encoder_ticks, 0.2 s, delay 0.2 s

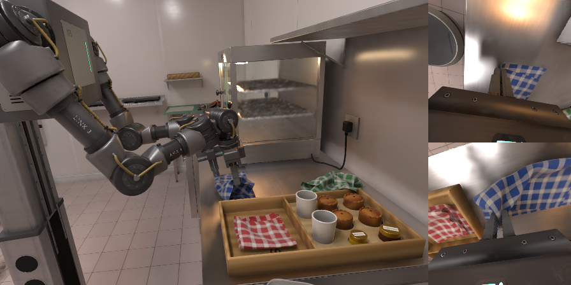R joints 24 -4 -23 87 4 -103 27, 558 -102 75, 16 -2 -99, 12 99 0, 12. L joints 18 -6 -14 86 -32 -95 -49, 525 94 21, 18 -2 -98, 98 -10 18, 2. Torso joints 944. Base. Camera 363 -861 456, 16 94 -30, 98 -19 -7
2323,1997,1781,3040,2098,874,2351,12,2248,1983,1884,3027,1686,968,1491,2,944,0,0,2048

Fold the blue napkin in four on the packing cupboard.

2330,1969,1788,2960,2100,898,2348,7,2229,1992,1924,3055,1659,973,1449,1,944,0,0,2048
